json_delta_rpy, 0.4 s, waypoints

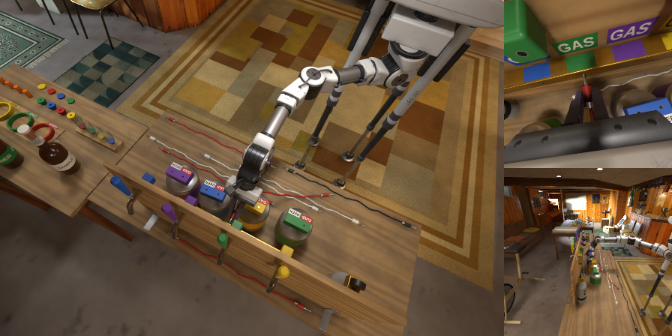R 980 -291 267, 56 -1 -83, 0 -100 2, 16. Base. Camera 1206 -157 1085, -44 -17 -88, -46 89 5

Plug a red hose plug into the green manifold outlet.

{"arm": {"position": {"x": 26.2, "y": 0.3, "z": -1.6}, "rotation": {"roll": 0.3, "pitch": -1.4, "yaw": 0.1}, "grip": 0.00}, "base": {"forward": -0.4, "left": 0.1, "turn_left": 0.0}}
